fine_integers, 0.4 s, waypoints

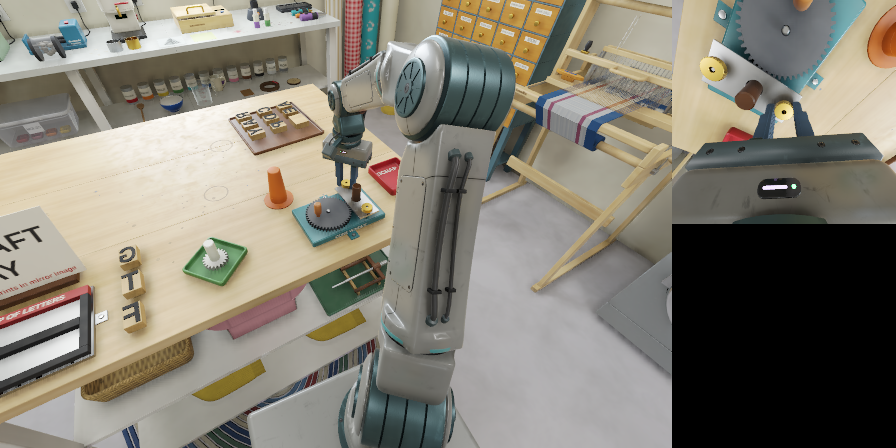R 553 -146 57, 0 0 -100, 71 70 0, 25. Base. Head -23 47. Camera -18 119 568, 63 -26 -73, -38 -92 0
55328,-14569,5734,12133,28961,-6,2517,0,0,0,-3944,8263

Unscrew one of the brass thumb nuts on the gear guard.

55354,-14513,5667,14068,28064,1,4017,1,0,-1,-3932,8243
